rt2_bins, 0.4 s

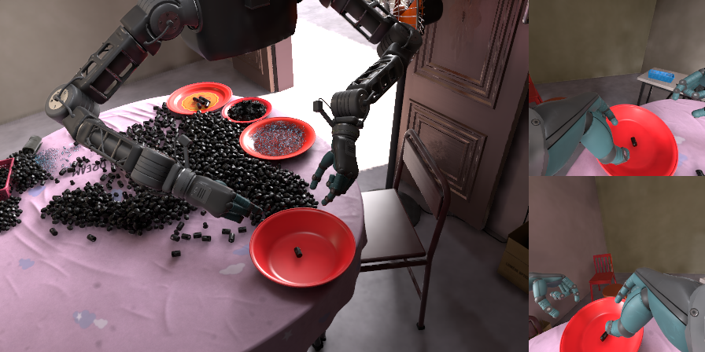R 514 -292 175, 11 71 -70, 98 5 21, 21, tips 15 21 125, 15 72 125, 6 43 74, -10 40 66. L 535 -122 139, -12 -60 -79, -98 21 -1, 29, tips 15 -16 125, 15 -78 125, 7 -43 74, -10 -40 66. Base. Camera 1154 -585 807, -70 36 -62, 52 85 -9

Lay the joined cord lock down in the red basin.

0 128 128 128 128 128 128 198 128 128 128 128 128 128 128 128 128 128 128 128 128 129 128 128 128 128 176 128 128 128 128 128 128 128 128 128 128 128 128 128 128 128
